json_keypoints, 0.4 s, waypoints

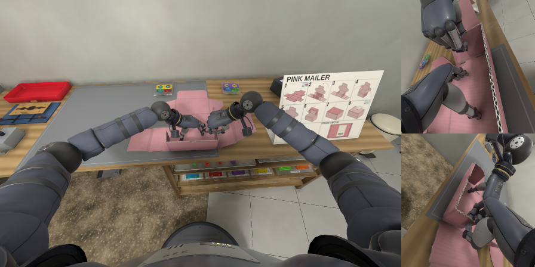R 529 -79 60, 16 -1 -99, 6 100 0, 0, tips 17 37 105, 20 51 107, 6 44 64, -10 41 57, -22 41 52. L 549 25 15, 2 -1 -100, -37 93 -2, 95, tips 13 9 124, 21 -99 126, 3 -104 124, -12 -101 121, -28 -99 105. Base. Head -2 52. Camera 122 -2 581, 62 -2 -79, -3 -100 0
{"right": {"points": [509.5, -78.3, 177.9, 528.6, -89.3, 59.5, 529.7, -69.3, 59.6], "thumb": [16.7, 37.0, 105.4], "index": [19.6, 51.0, 107.1], "middle": [6.3, 44.3, 63.5], "ring": [-10.0, 41.3, 56.7], "little": [-21.6, 41.1, 51.6]}, "left": {"points": [546.9, 26.5, 134.9, 527.9, 78.7, 13.9, 570.2, -28.5, 15.9], "thumb": [13.2, 8.9, 123.6], "index": [20.6, -98.9, 126.2], "middle": [3.4, -103.6, 124.0], "ring": [-12.4, -101.1, 121.4], "little": [-27.7, -99.2, 105.1]}, "base": [0.0, 0.0, 0.000], "head": [-0.029, 0.909]}

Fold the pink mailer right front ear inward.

{"right": {"points": [528.7, -78.8, 161.4, 546.3, -89.5, 42.8, 547.5, -69.6, 42.8], "thumb": [17.3, 37.7, 104.7], "index": [20.4, 50.3, 106.7], "middle": [6.3, 44.7, 62.7], "ring": [-10.1, 41.4, 56.4], "little": [-21.4, 41.5, 51.2]}, "left": {"points": [546.8, 26.8, 122.0, 528.4, 73.6, 2.1, 565.0, -19.7, 1.9], "thumb": [15.4, 6.0, 124.6], "index": [20.9, -99.0, 125.7], "middle": [4.4, -101.3, 125.0], "ring": [-12.4, -101.2, 121.4], "little": [-27.4, -100.5, 103.9]}}
